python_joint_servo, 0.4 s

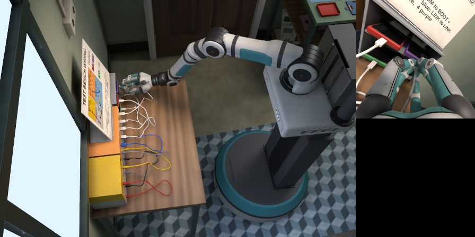R joints 29 90 65 -35 -61 121, 800 -274 896, 99 1 -13, -3 -96 -29, 6, tips 0 -13 147, 10 -3 146, 6 9 147, -6 7 146, -9 -4 146. Torso joints 848. Base. Camera 626 781 2360, -5 -49 -87, -99 11 0
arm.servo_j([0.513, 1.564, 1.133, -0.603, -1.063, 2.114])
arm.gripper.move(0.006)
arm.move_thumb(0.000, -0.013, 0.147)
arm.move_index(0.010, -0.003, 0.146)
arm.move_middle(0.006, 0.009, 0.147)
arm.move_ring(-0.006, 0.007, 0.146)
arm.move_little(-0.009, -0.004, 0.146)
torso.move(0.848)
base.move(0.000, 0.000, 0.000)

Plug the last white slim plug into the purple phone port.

arm.servo_j([0.507, 1.576, 1.100, -0.603, -1.043, 2.125])
arm.gripper.move(0.000)
arm.move_thumb(0.000, 0.001, 0.139)
arm.move_index(-0.007, 0.002, 0.135)
arm.move_middle(-0.006, -0.008, 0.134)
arm.move_ring(0.005, -0.007, 0.135)
arm.move_little(0.007, 0.002, 0.135)
